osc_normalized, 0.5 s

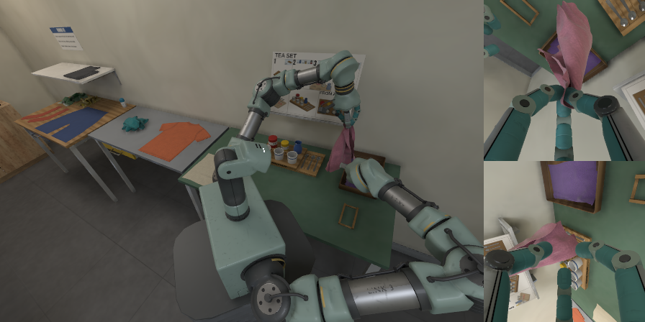R 507 93 276, 48 61 -63, -81 3 -58, 32, tips 0 -24 147, 20 12 146, -20 12 146. L 547 225 396, 30 -4 -95, -39 91 -16, 0, tips 0 6 147, 8 -3 148, -7 -5 148. Base. Camera -11 -360 892, 15 74 -66, 95 -30 -13

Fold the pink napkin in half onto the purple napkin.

[-0.099, 0.047, 0.031, -0.124, -0.124, -0.066, 0.58, 0.000, 0.009, -0.002, 0.000, 0.000, 0.000, 0.007, -0.004, -0.003, 0.022, 0.008, 0.000, -0.069, 0.025, 0.290, 0.25, 0.000, 0.000, 0.000, 0.000, 0.000, 0.000, 0.000, 0.000, 0.000, 0.000, 0.000, 0.000]
